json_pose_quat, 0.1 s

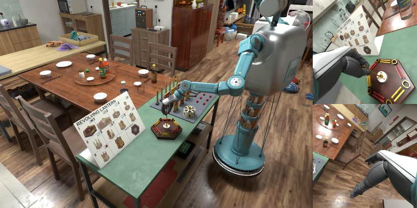R 460 -109 691, 0 0 -100, 100 0 0, 96, tips 15 -12 123, 21 106 124, 4 106 125. L 235 727 159, 2 4 -100, -42 -91 -4, 5, tips 15 -40 125, 21 -61 127, 4 -59 126. Base. Camera -550 1433 927, 65 -51 -55, -62 -79 0
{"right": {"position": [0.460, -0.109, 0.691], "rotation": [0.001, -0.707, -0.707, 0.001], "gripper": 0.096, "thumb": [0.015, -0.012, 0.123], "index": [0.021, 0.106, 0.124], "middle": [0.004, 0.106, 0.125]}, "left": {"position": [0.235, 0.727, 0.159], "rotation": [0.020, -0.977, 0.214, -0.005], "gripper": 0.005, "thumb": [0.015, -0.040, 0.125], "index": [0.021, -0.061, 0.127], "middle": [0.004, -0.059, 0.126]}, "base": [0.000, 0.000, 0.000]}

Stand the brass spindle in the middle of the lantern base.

{"left": {"position": [0.235, 0.726, 0.159], "rotation": [0.022, -0.977, 0.214, -0.006], "gripper": 0.000, "thumb": [0.015, -0.049, 0.121], "index": [0.021, -0.057, 0.125], "middle": [0.004, -0.055, 0.125]}}
